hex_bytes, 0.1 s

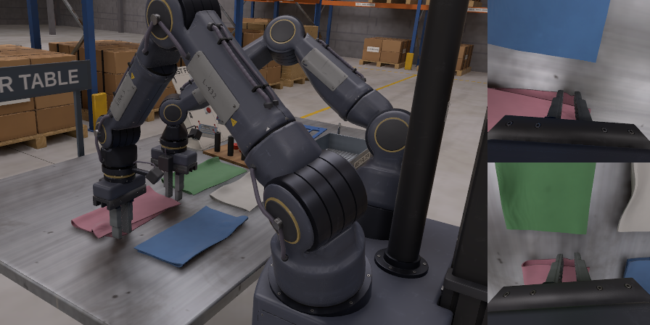R -157 476 1092, -1 100 1, 89 1 -46, 20. L -239 476 887, 0 100 1, -47 0 -88, 20. Base. Camera 491, 2 33 94, 100 -5 0

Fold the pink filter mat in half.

7FB8007FF7F47FE800DA18008008007FD80A801D8D800800800
